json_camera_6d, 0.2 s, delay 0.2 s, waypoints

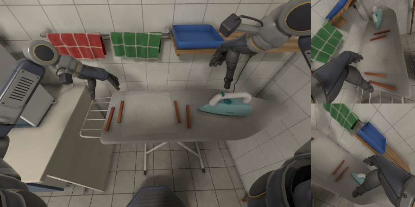R 210 -100 407, 0 64 77, -7 -77 64, 96, tips 15 -12 123, 21 106 124, 4 106 125, -13 107 122, -28 104 102. L -219 -49 539, 0 64 77, -83 43 -36, 96, tips 15 9 124, 21 -102 125, 4 -103 125, -12 -103 122, -28 -102 103. Base. Camera 1493, 0 -64 -77
{"right": {"position": [0.210, -0.100, 0.407], "rotation": [-0.998, 0.050, -0.042, -0.066, -0.765, 0.641], "gripper": 0.096, "thumb": [0.015, -0.012, 0.123], "index": [0.021, 0.106, 0.124], "middle": [0.004, 0.106, 0.125], "ring": [-0.013, 0.107, 0.122], "little": [-0.028, 0.104, 0.102]}, "left": {"position": [-0.219, -0.049, 0.539], "rotation": [0.565, 0.634, -0.528, -0.825, 0.432, -0.363], "gripper": 0.096, "thumb": [0.015, 0.009, 0.124], "index": [0.021, -0.102, 0.125], "middle": [0.004, -0.103, 0.125], "ring": [-0.012, -0.103, 0.122], "little": [-0.028, -0.102, 0.103]}, "base": [0.000, 0.000, 0.000]}

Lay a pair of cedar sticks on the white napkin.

{"right": {"position": [0.211, -0.100, 0.408], "rotation": [-0.998, 0.050, -0.043, -0.066, -0.766, 0.640], "gripper": 0.096, "thumb": [0.015, -0.012, 0.123], "index": [0.021, 0.106, 0.124], "middle": [0.004, 0.106, 0.125], "ring": [-0.013, 0.107, 0.122], "little": [-0.028, 0.104, 0.102]}, "left": {"position": [-0.226, -0.035, 0.582], "rotation": [0.352, 0.717, -0.602, -0.936, 0.269, -0.226], "gripper": 0.096, "thumb": [0.015, 0.009, 0.124], "index": [0.021, -0.103, 0.125], "middle": [0.004, -0.103, 0.125], "ring": [-0.013, -0.103, 0.122], "little": [-0.028, -0.102, 0.104]}, "base": [0.000, -0.001, -0.001]}
